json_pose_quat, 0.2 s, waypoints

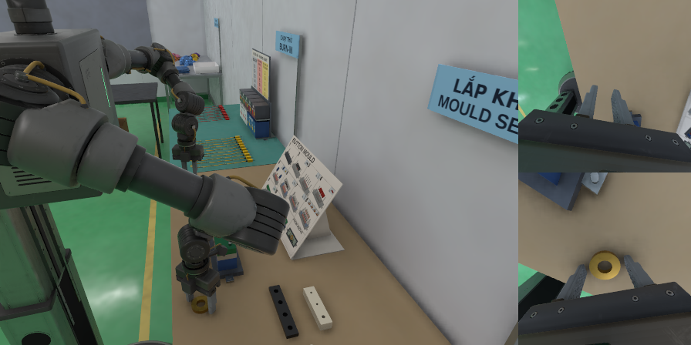R 286 -115 14, 0 0 -100, 69 -73 0, 68. L 318 399 142, 0 0 -100, 93 -36 0, 26. Base. Camera 274 -735 728, 25 85 -46, 96 -28 0
{"right": {"position": [0.286, -0.115, 0.014], "rotation": [0.001, 0.929, 0.369, -0.002], "gripper": 0.068}, "left": {"position": [0.318, 0.399, 0.142], "rotation": [0.002, -0.825, -0.565, 0.001], "gripper": 0.026}, "base": [0.000, 0.000, 0.000]}

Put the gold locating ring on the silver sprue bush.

{"right": {"rotation": [0.001, 0.929, 0.369, -0.001], "gripper": 0.039}}
